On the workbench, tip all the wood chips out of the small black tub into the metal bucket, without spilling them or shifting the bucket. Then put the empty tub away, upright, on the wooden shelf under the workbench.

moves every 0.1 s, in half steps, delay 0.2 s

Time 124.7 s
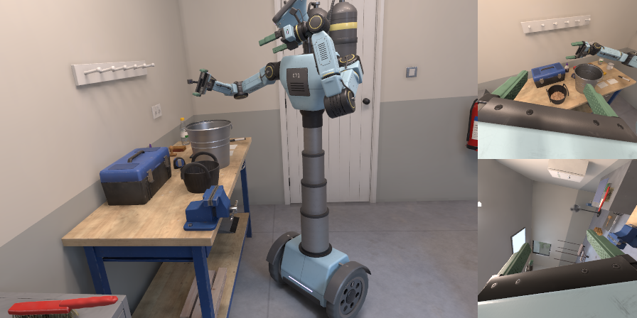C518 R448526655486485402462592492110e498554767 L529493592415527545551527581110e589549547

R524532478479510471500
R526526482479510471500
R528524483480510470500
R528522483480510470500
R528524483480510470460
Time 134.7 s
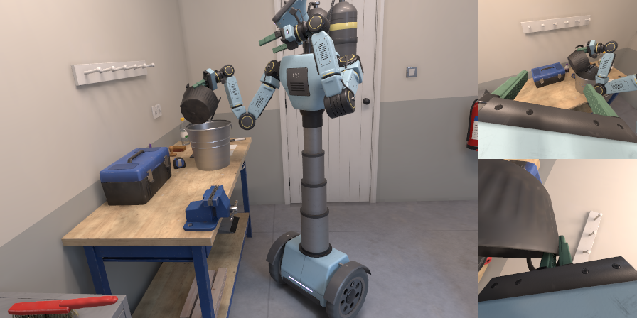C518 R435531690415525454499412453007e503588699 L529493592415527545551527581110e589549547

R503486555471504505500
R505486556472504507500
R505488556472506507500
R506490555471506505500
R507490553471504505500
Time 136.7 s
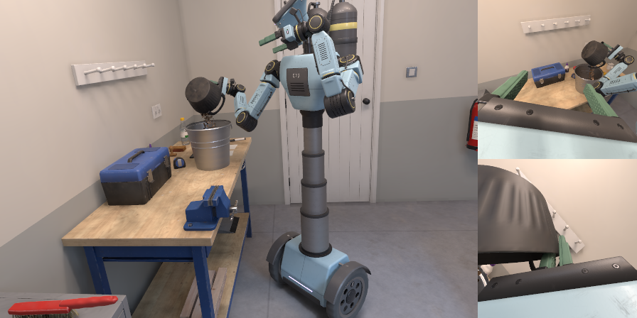C518 R447531746411459479526417550008e503586691 L529493592415527545551527581110e589549547

R518510529476506509500
R511506516485504506500
hold
hold
R500496500
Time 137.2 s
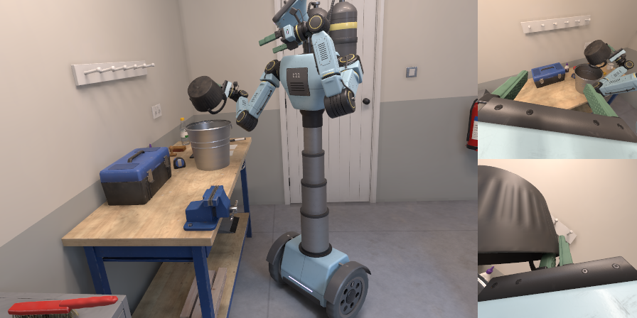C518 R451534752413452490533427560008e503585688 L529493592415527545551527581110e589549547

hold
R500496500496500502500
hold
R500498500495500504500
R495494486500496500500
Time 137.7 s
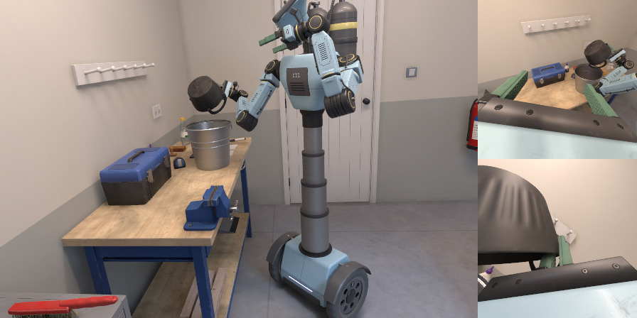C518 R451533752413452490533428561008e503584688 L529493592415527545551527581110e589549547

R483486462511492496500
R475480441519486492500
R470476427524482491500e496500505
R470478420527482491500e495500504
R474480415529482492500e497500500
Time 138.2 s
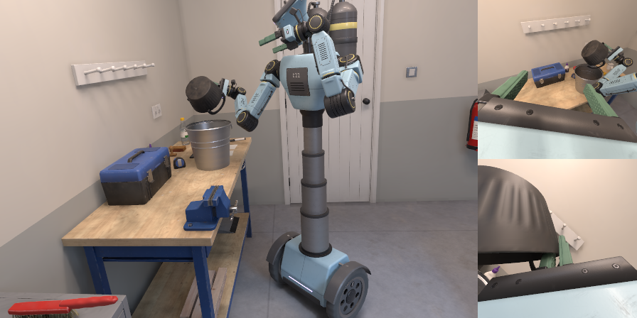C518 R446530741412460475522418552008e503585688 L529493592415527545551527581110e589549547

R479482411529482495500e500498500
R482484408531482496500e500496497
R484488408531482496500e501498496
R488492406530482497500e502498494
R492496404531482499500e504500491
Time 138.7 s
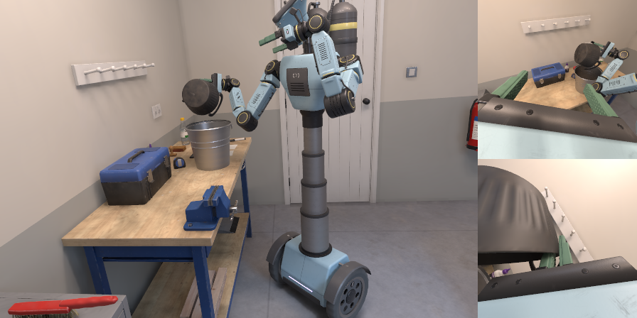C518 R439526717415479451509404527008e503585688 L529493592415527545551527581110e589549547

R498498403530484500500e508500489
R504500402532484501500e508500489
R508506400532484501500e510502487
R511510400532484504500e514504488
R515512401531484506500e517504488
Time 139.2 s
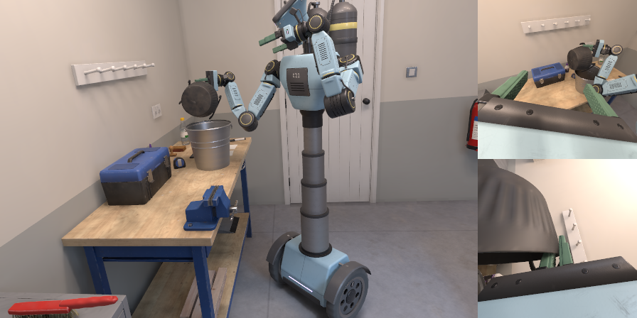C518 R438526690424498436506400495008e505586686 L529493592415527545551527581110e589549547

R521514403531484506500e517504488
R527520405531484509500e520506490
R532524404530484510500e524508491
R534526405530482510500e524510491
R540530407532482511500e525510494
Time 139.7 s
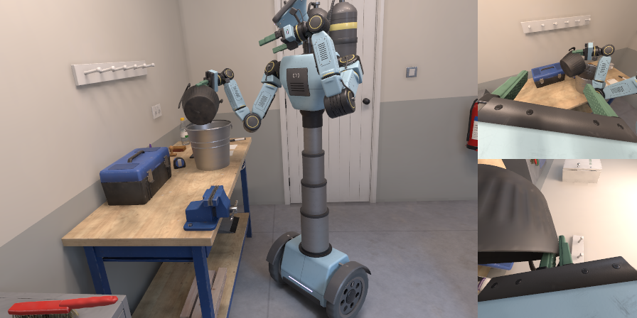C518 R444531663433516428515407466008e511588683 L529493592415527545551527581110e589549547

R545536411532484514500e531512499
R550538415530484513500
R553540417529482515500
R556544419529482515500
R561548423528482516500
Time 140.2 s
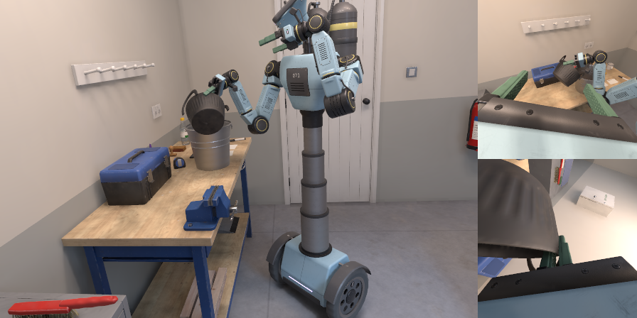C518 R455541638441531425532424443007e520592683 L529493592415527545551527581110e589549547

R564550428527482518500
R568554434527480518500
R570556438530480517500
R572558442528480519500
R575560447527480518500
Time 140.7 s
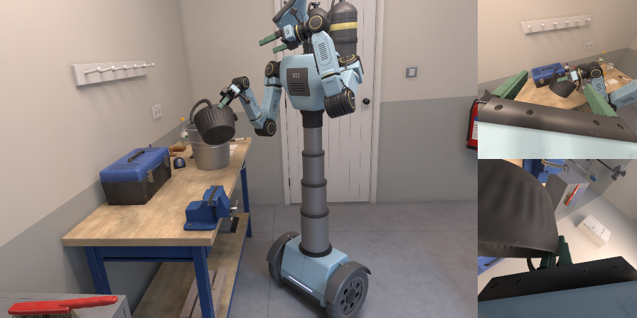C518 R473556618448542426553448433007e529597686 L529493592415527545551527581110e589549547

R577562451526478519500
R578564456526478519500
R579566462526478519500
R580566468526478519500
R582566472526478519500
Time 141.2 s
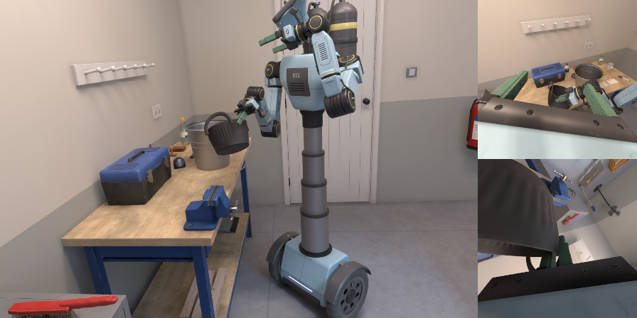C518 R493574604454551428572475436008e537600692 L529493592415527545551527581110e589549547

R584568476526478519500
R582568482526478519500
R581566486523478520500
R577564491523478520500
R569558495522480517500
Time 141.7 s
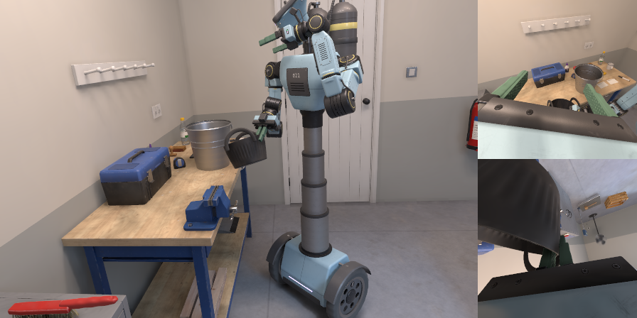C518 R516593597458560432586503449009e542602697 L529493592415527545551527581110e589549547

R557548498518482513500
R540534500513488510500
hold
R504500501
R500496500500500503500e491498496
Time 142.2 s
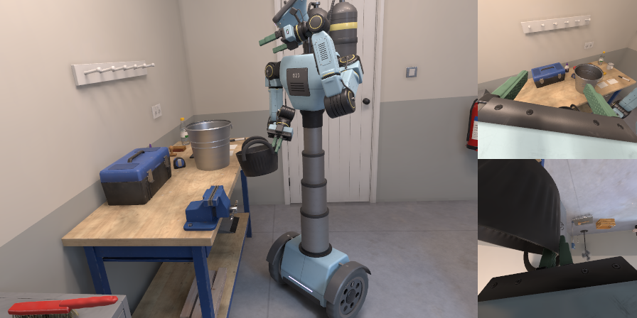C518 R529605596460565435591518462008e545603699 L529493592415527545551527581110e589549547

hold
R497498500502500504500
R499498502
hold
R500498500
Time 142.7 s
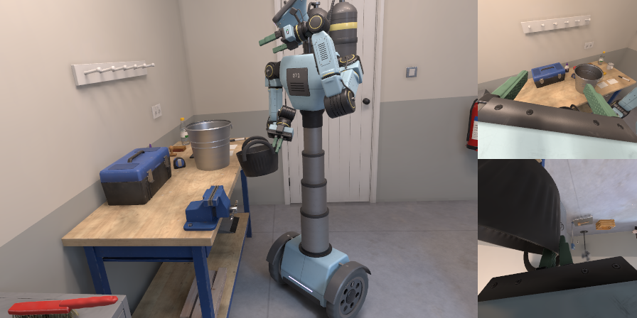C518 R529604596460565435591518462008e543602699 L529493592415527545551527581110e589549547

R500504500 L500506500
R499510502503500502500e501512498 L500514500e500514500
R500518503e500522497 L502520501e498520499
R502522501e500530497 L502524501e498524499
R500528500e498534499 L500530500e498530499
R500534500e500538500 L500536500e498536499
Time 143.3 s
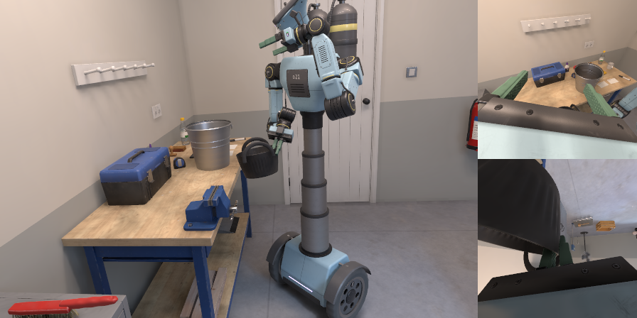C518 R529608596460566436591518463008e544606698 L529497592415527545551527581110e589553547

R500540500e499540502 L500542500e500542500
R499546502e499540504 L500548500e503548502
R499546502e501540506 L500548500e504548501
R500540500e502540501 L502542501e503542500
R502536501e500540500 L502540501e500540500
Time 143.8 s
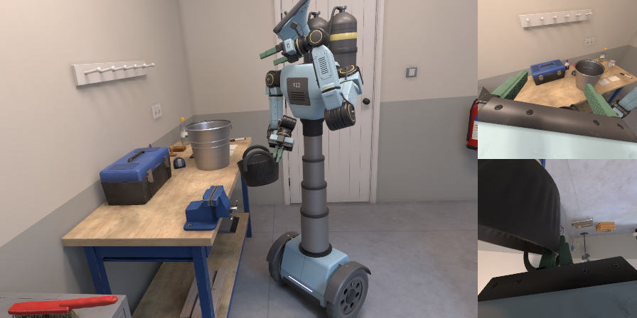C518 R529620596460566436591518463008e544617699 L529508592415527545551527581110e589565548

R502536501e500540500 L500540500e500540500
R499538502e499540502 L500540500e500540500
R500536500e498540499 L500538500e498538499
R500536500e498540499 L500538500e498538499
R500534500e500540500 L500538500e498538499
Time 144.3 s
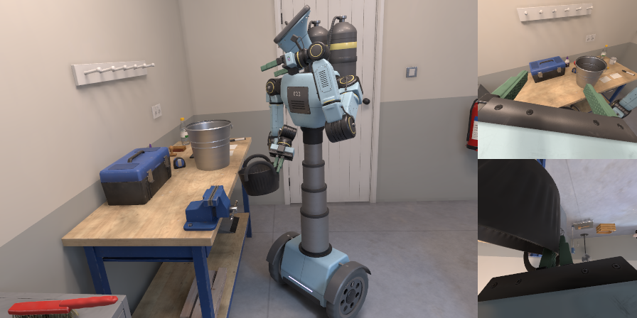C518 R529631596460566436591518463008e544628699 L529519592415527545551527581110e589576548

R500538500e500540500 L500540500e500540500
R502538501e500540500 L500540500e500540500
R502536501e500540500 L502538501e500538500
R499534502e500540500 L502536501e498536499
R499538502e499540502 L500542500e500542500
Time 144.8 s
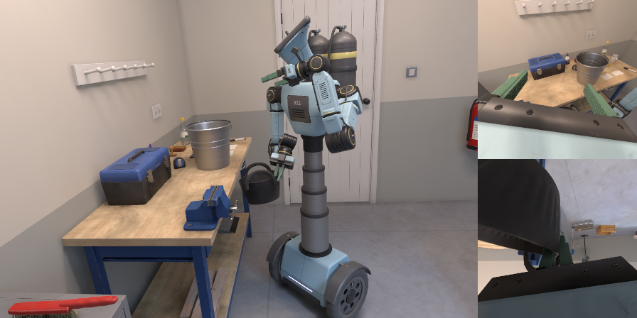C518 R529642596460566436591518463008e544639699 L529530592415527545551527581110e589587548

R500540500e499540502 L500542500e502542501
R500536500e500540500 L500536500e498536499
R502536501e500540500 L500538500e500538500
R500538503e499540502 L500542500e500542500
R499538502e499540502 L502540501e500540500
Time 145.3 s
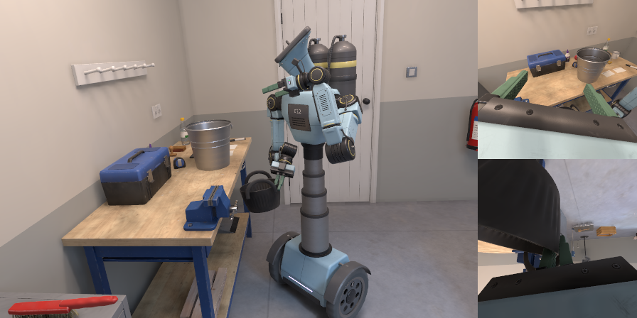C518 R529652596460566436591518463008e544650699 L529541592415527545551527581110e589598548

R500536500e500540500 L502538501e500538500
R500536500e500540500 L500538500e500538500
R500536500e500540500 L500540500e500538500
R500536500e500540500 L500540500e500538500
R500536500e500540500 L500538500e500538500
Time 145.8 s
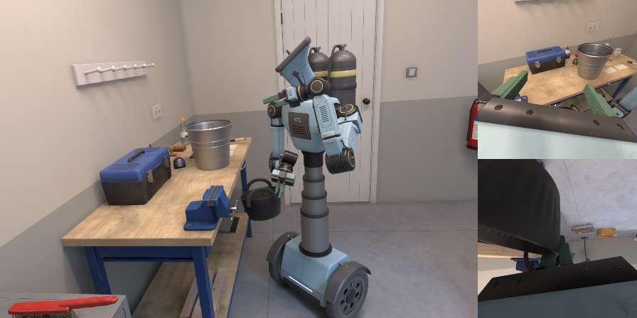C518 R529663596460566436591518463008e544660699 L529552592415527545551527581110e589609548

R500534500e500540500 L500536500e498536499
R499536502e499540502 L500540500e500540500
R500536503e499540502 L502540501e500540500
R502538501e499540502 L502540501e500540500
R500536500e500540500 L500536500e498536499
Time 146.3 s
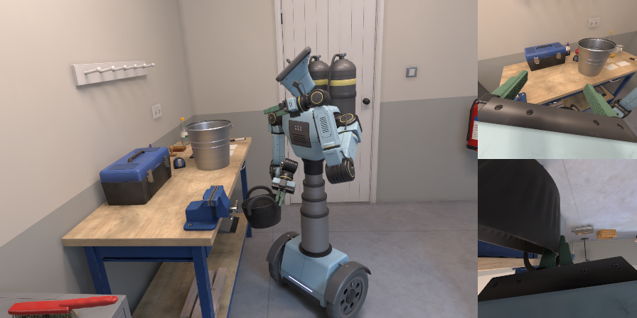C518 R529674596460566436591518463008e544671699 L529563592415527545551527581110e589619548

R500536500e500540500 L500538500e498538499
R500536500e498540499 L500538500e500538500
R500538500e499540502 L502540501e500540500
R499536502e500540500 L500538500e500538500
R499536502e500540500 L500538500e500538500
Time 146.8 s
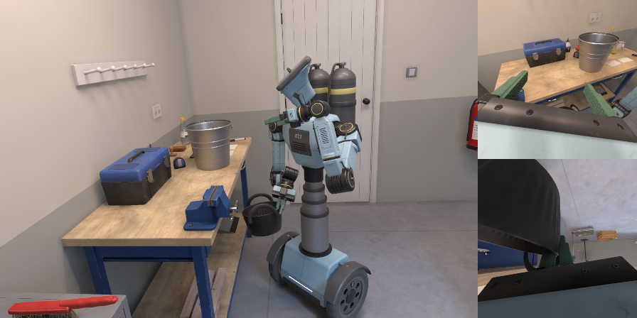C518 R529685596460566436591518463008e544682699 L529573592415527545551527581110e589630548

R500538500e500540500 L500540500e500540500
R502538501e500540500 L500540500e500540500
R502536501e500540500 L500540500e500540500
R499536502e500540500 L502538501e500538500
R500532500e498540499 L502536501e498536499
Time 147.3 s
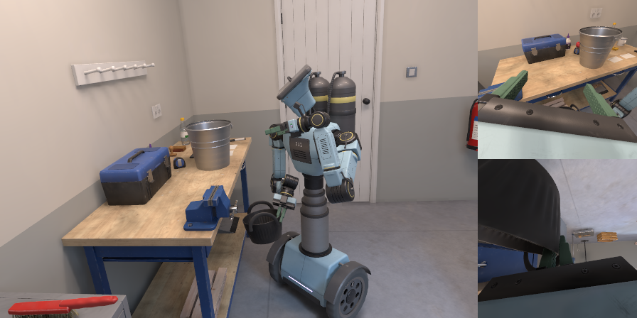C518 R529696596460566436591518463008e544693699 L529584592415527545551527581110e589641548

R500526500e498540496 L500530500e494530498
R500520500e499532494 L500522500e494522498
R499514502e498520499 L500514500e498516499
R500506500e499510502 L502510501e500510500
hold
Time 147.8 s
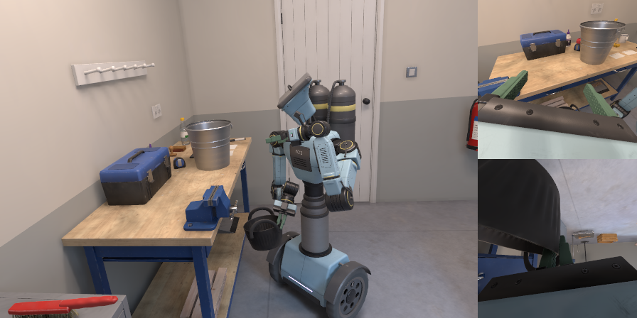C518 R529704596460566436591518463008e544702698 L529592592415527545551527581110e588648547

R500500500 L500502500
hold
hold
R499502502 L500504500
R499512502e499514502 L500514500e500512500
R500528503e499530502 L500528500e500528500
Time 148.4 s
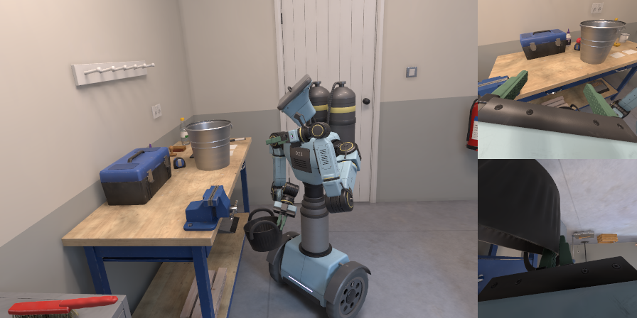C518 R529704596460566436591518463008e544702698 L529593592415527545551527581110e589649547

R502542501e500540503 L500542500e503542500
R500548500e501542506 L502550501e504550501
R500544500e500542503 L502548501e504548501
R499540502e499540502 L500542500e500542500
R500534500e500540500 L500538500e498538499
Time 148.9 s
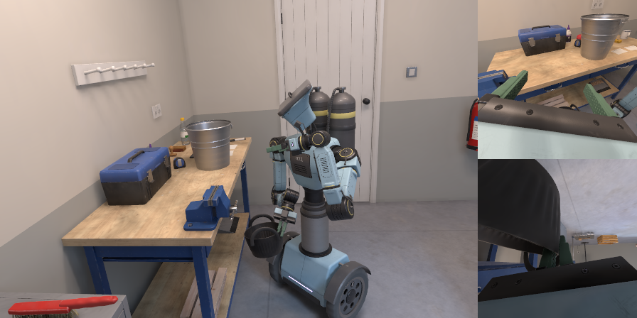C518 R529716596460566436591518463008e544712699 L529604592415527545551527581110e589660547

R500532500e500540497 L500534500e498534499
R502520501e499536494 L500524500e494524498
hold
hold
hold
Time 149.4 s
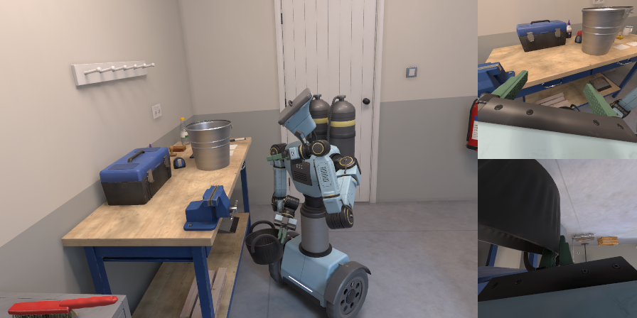C518 R529723596460566436591518463008e544721698 L529612592415527545551527581110e588667547

hold
hold
R480514523500504503500
R458530546500508503500
R443542562502510504500
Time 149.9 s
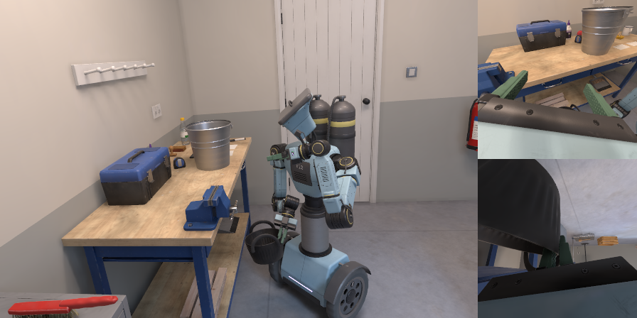C518 R527724598460565436590518462008e543721700 L529612592415527545551527581110e589667547

R441546568504512505500
R440548572505512504500
R440548572504512505500
R440548572504512505500
R440548575506512505500
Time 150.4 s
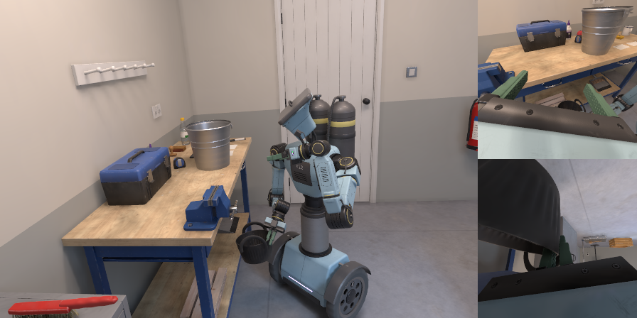C518 R511737616453565441586520453008e538721721 L529612592415527545551527581110e589667547

R440548575506512505500
R442550577506510505500e478480566
R442548577508510506500
R442546577510510507500
R444546578510508507500
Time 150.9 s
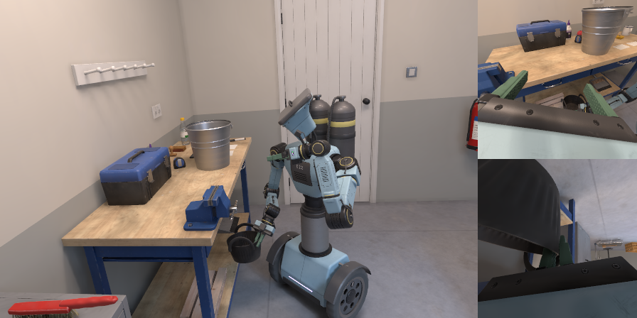C518 R495750636446566449581524446008e533716739 L529612592415527545551527581110e589667547

R445544579508508506500
R444544581508508506500
R444542581510508507500
R443538582510506507500
R443536582510506507500
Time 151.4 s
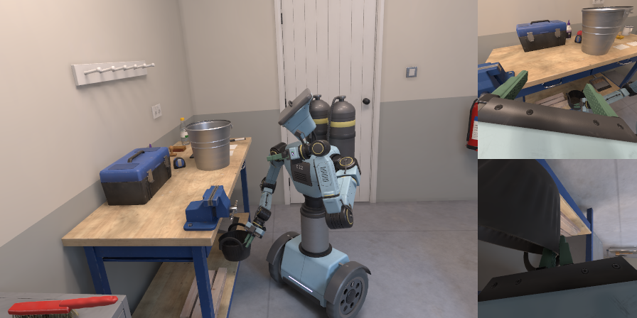C518 R480763657440567456576530442008e530709752 L529612592415527545551527581110e589667547

R442534584510506507500e479470531
R444532583509506504500e477470530
R441530581508504503500e483474525
R445532579505504504500
R452530569505504504500
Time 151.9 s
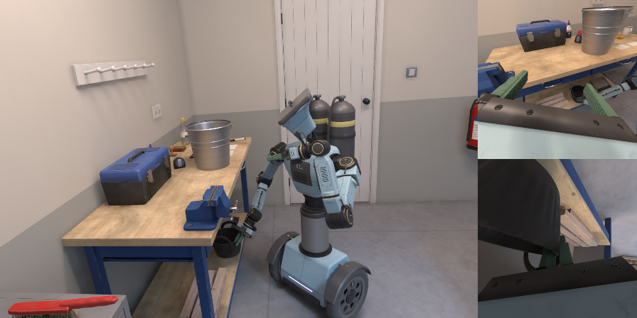C518 R464773679437568462573535441008e525701761 L529612592415527545551527581110e589667547

R461530558
R468528546
R475528536
R483528525
R490526517503502502500
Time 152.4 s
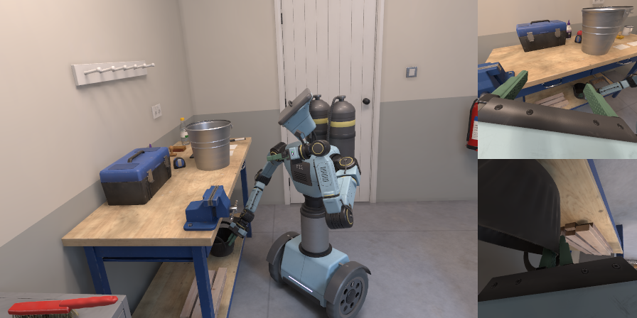C518 R454782694436568464572536440008e524700762 L529612592415527545551527581110e589667547

R494524511
R495520506
R498518503
R499512502
R502506501
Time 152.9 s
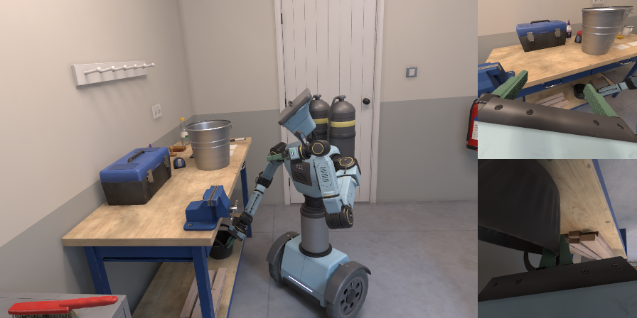C518 R452789697436568464571536440008e526704758 L529612592415527545551527581110e589667547

hold
hold
hold
R500502500
R500508500500500500540
R500506500500500500540
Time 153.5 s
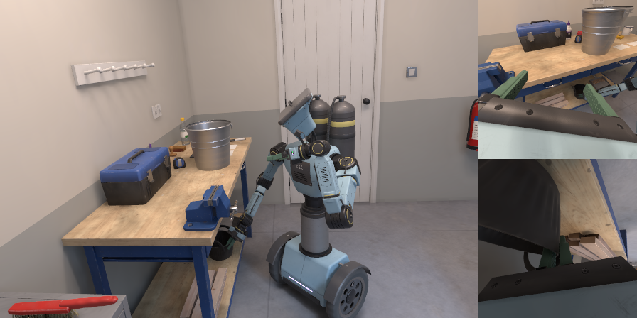C518 R452791697436568465571536440009e527704757 L529612592415527545551527581110e589667547

R500506500500500500540
hold
hold
hold
R503496502
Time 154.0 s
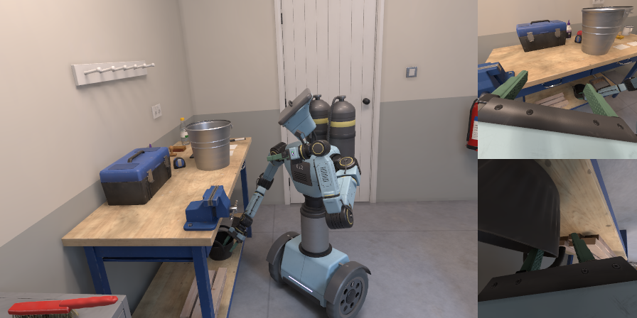C518 R452792697436568464571536439053e527705757 L529612592415527545551527581110e589667547

R511476506
R522454511
R533442520
R546440525
R563452530
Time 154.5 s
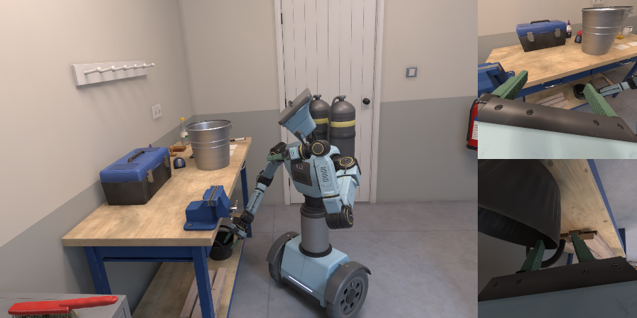C518 R456783699436568465571536440053e528699765 L529612592415527545551527581110e589667547

R573466533
R579478525e559476535
R580488513
R575496504
R566498500
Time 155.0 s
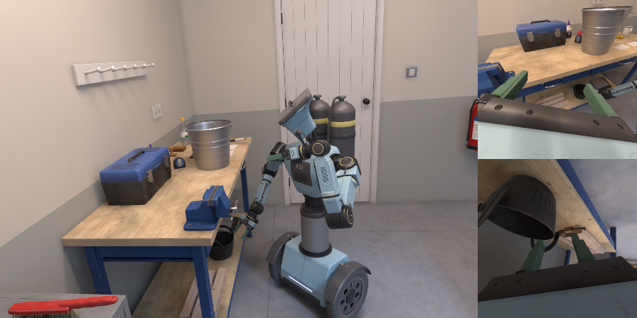C518 R476775706436568464571536440053e542691776 L529612592415527545551527581110e589667547

R554498495
R544500495
R525500497
hold
hold
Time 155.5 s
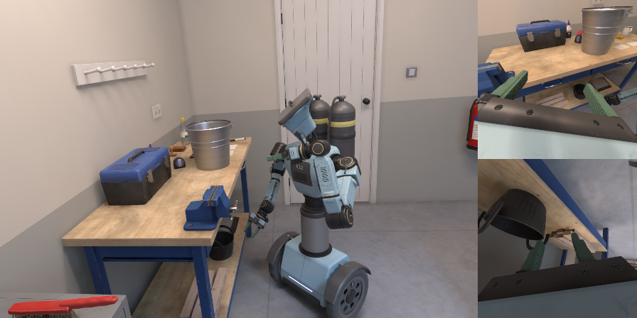C518 R489774705436568465571536440053e554691776 L529612592415527545551527581110e589667547

hold
hold
hold
hold
hold
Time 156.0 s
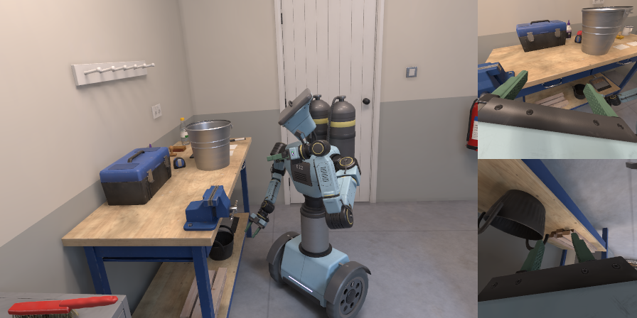C518 R489774705436568465571536440053e554691776 L529612592415527545551527581110e589667547

hold
hold
hold
hold
hold
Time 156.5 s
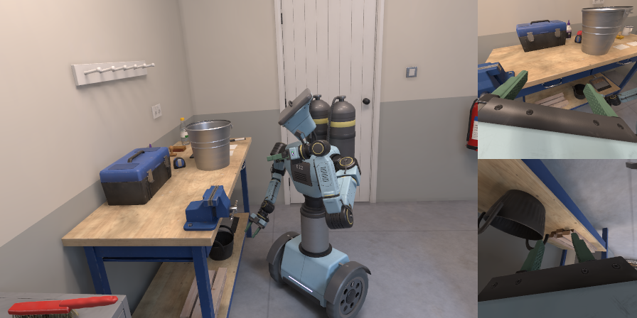C518 R489774705436568465571536440053e554691776 L529612592415527545551527581110e589667547

done
